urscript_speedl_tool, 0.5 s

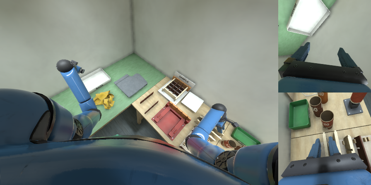R 643 774 129, 43 77 -48, -74 -1 -67, 28. L -485 510 533, -36 67 65, -83 -55 11, 94. Base. Camera 861, 0 85 52, 100 0 0

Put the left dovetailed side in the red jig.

speedl(in_tool([-0.032, 0.000, 0.036, 0.01, 0.01, 0.01]), a=5) # right
rq_move(178) # right
speedl(in_tool([0.000, 0.000, 0.000, 0.00, 0.00, 0.00]), a=5) # left
rq_move(0) # left
set_base([0.000, 0.000, 0.000])
